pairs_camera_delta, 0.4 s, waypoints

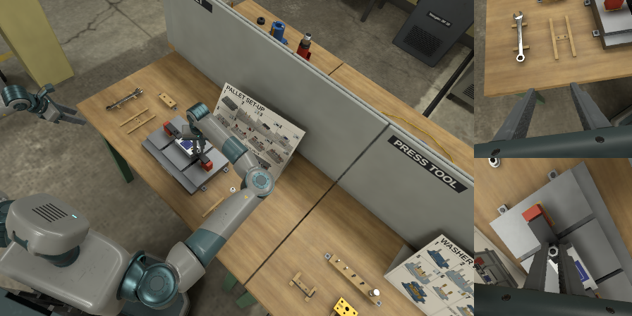R -169 -33 1299, -10 49 86, -99 3 -13, 16. L -677 -174 1248, 29 12 95, 70 65 -29, 60. Base. Camera 1239, 10 -50 -86

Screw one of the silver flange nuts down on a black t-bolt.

R: position x=+0 y=+0 z=+0 rotation rx=-5.8 ry=+27.7 rz=+48.1 grip=-16 | L: position x=+0 y=+0 z=+0 | base forward=+0 left=+0 turn_left=+0.0
